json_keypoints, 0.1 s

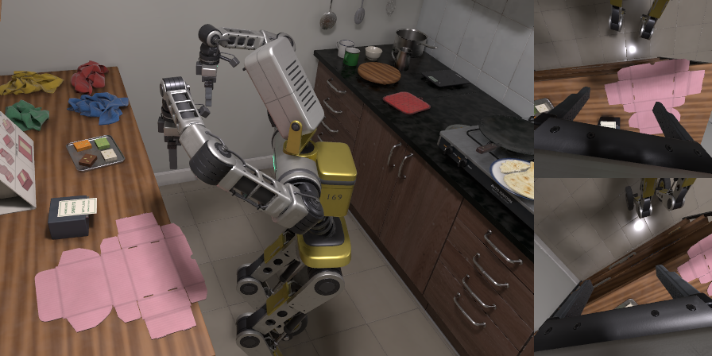R 323 -336 325, 0 0 -100, 0 100 0, 110. L 404 -3 305, 0 0 -100, 0 100 0, 110. Base. Camera 256 1194 1141, -8 -79 -60, -100 4 8
{"right": {"points": [322.8, -335.5, 445.4, 322.5, -400.6, 325.4, 322.7, -270.6, 325.3]}, "left": {"points": [403.8, -2.6, 425.0, 403.7, 62.1, 304.9, 403.7, -67.9, 305.1]}, "base": [0.0, 0.0, 0.000]}

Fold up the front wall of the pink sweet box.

{"right": {"points": [322.1, -335.7, 445.4, 322.0, -400.7, 325.4, 322.2, -270.7, 325.4]}, "left": {"points": [403.6, -2.9, 425.1, 403.6, 62.1, 305.1, 403.6, -67.9, 305.1]}, "base": [0.0, 0.0, 0.099]}
